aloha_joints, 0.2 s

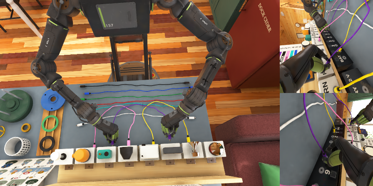R joints 50 35 -74 83 58 -22 -59, 591 -85 45, 72 0 -69, -1 100 -1, 2, tips 14 34 124, 16 58 126, 6 45 66, -10 42 58, -21 41 53. L joints 49 51 -56 94 82 -38 -80, 591 203 154, 72 0 -70, 0 100 1, 2, tips 14 -35 124, 16 -60 126, 7 -44 65, -10 -42 58, -22 -41 53. Torso joints 454. Base. Camera 706 96 988, -37 -2 -93, 5 100 -4
[0.857, 0.895, -0.970, 1.633, 1.439, -0.658, -1.399, 0.02, 0.014, -0.035, 0.124, 0.016, -0.060, 0.126, 0.007, -0.044, 0.065, -0.010, -0.042, 0.058, -0.022, -0.041, 0.053, 0.872, 0.611, -1.288, 1.452, 1.011, -0.385, -1.037, 0.03, 0.014, 0.034, 0.124, 0.016, 0.058, 0.126, 0.006, 0.045, 0.066, -0.010, 0.042, 0.058, -0.021, 0.041, 0.053, 0.454, 0.000, 0.000, 0.000]

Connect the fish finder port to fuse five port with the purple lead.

[0.880, 0.864, -0.973, 1.587, 1.469, -0.695, -1.423, 0.00, 0.016, -0.047, 0.120, 0.017, -0.048, 0.121, 0.007, -0.045, 0.065, -0.010, -0.042, 0.058, -0.021, -0.041, 0.053, 0.882, 0.595, -1.295, 1.429, 1.026, -0.382, -1.049, 0.00, 0.015, 0.048, 0.120, 0.018, 0.044, 0.121, 0.006, 0.045, 0.065, -0.010, 0.042, 0.057, -0.021, 0.041, 0.052, 0.454, 0.000, 0.000, 0.000]
